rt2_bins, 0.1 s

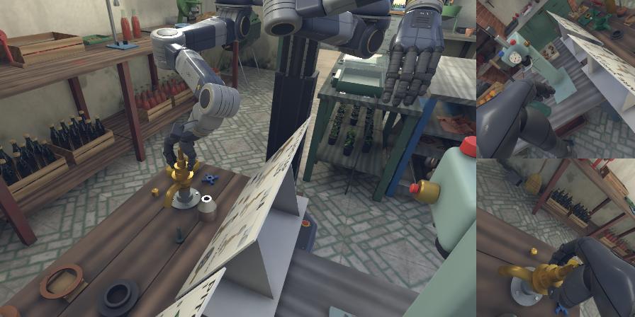R 543 -138 123, 0 -1 -100, -16 -99 1, 30, tips 7 25 123, 24 69 125, 7 71 125, -10 43 55, -22 41 51. L 422 293 374, 0 0 -100, -100 0 0, 96, tips 15 12 123, 21 -106 124, 4 -106 125, -13 -107 122, -28 -104 102. Base. Camera 1022 224 546, -76 -32 -56, -41 91 4

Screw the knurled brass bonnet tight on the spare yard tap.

0 128 127 129 128 128 128 209 124 121 129 129 132 129 128 132 129 128 128 128 128 128 128 128 128 128 128 128 128 0 128 128 128 128 128 128 128 128 128 128 128 128 128 128 128 128 128 128
